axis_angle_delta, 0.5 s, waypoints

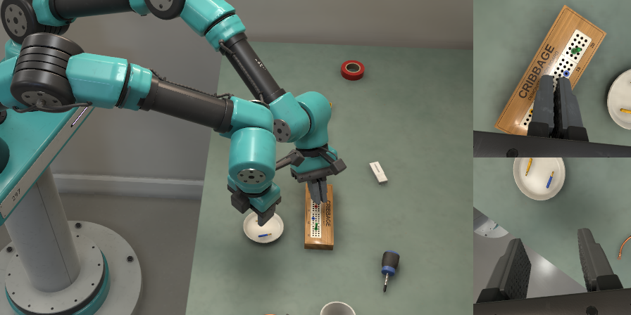R 740 -114 165, -4 17 -98, 93 -36 -10, 50. L 829 40 68, 33 -39 -86, -76 -64 0, 4. Camera 1067 -932 1297, -27 61 -74, 92 39 -1

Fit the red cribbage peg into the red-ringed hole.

right position: 0.0 0.0 0.0
left position: 0.1 -0.2 -0.7; gripper: 0.0
